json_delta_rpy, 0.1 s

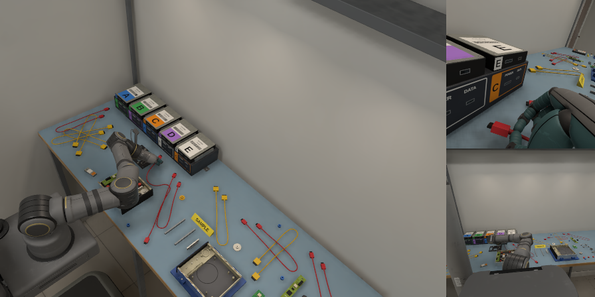R 582 103 26, 54 7 -84, 22 -97 6, 0, tips 15 29 91, 17 40 91, 5 37 53. Base. Camera -22 -753 1203, 54 45 -72, 71 -70 10

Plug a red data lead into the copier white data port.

{"arm": {"position": {"x": 0.5, "y": 0.4, "z": -0.9}, "rotation": {"roll": -0.1, "pitch": -0.3, "yaw": 0.3}, "middle": {"middle_x": 0.0, "middle_y": 0.0, "middle_z": 1.1}}}
